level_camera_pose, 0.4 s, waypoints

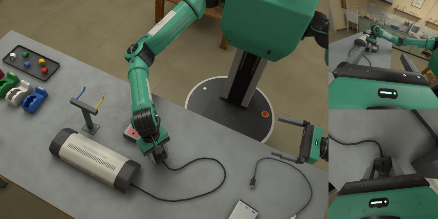R 22 1111 499, 27 94 -20, -82 12 -55, 49. L 396 880 472, -94 7 33, 32 -13 94, 110. Camera 1141, 3 84 54, 100 -4 0
R506778375527594480418512445049 L599720368406507533532487594110

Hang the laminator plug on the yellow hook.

R505767377527594479417512446039
